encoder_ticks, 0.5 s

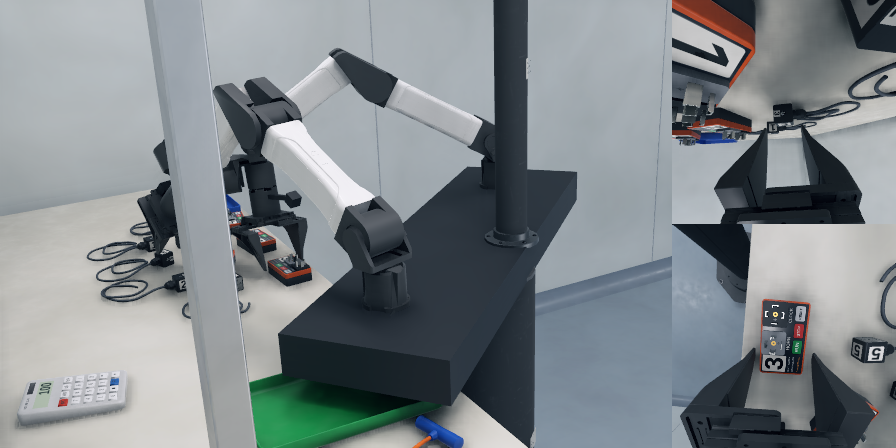R joints 34 60 63 60 80 70, 402 13 26, -14 11 -98, 60 80 0, 75. L joints 24 60 68 2 93 2, 646 50 46, 72 -26 -64, 34 94 0, 45. Camera -363 1256 588, 43 -84 -32, -90 -43 -7
2431,2728,2770,2731,2959,2850,75,2317,2732,2823,2070,3101,2075,45

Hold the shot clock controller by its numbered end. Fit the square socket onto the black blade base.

2412,2767,2713,2779,2898,2823,75,2317,2749,2810,2065,3101,2075,45
